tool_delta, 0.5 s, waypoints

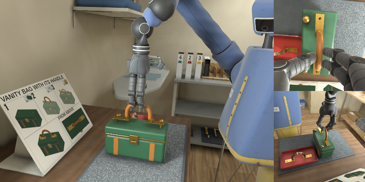R 19 265 800, 0 100 0, -22 0 -98, 10, tips 0 -17 176, 15 15 178, -15 15 178. Camera 496, 1 27 96, 100 -5 0

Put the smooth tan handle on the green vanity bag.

R499498502500500500490t500510496i500490496m500490496
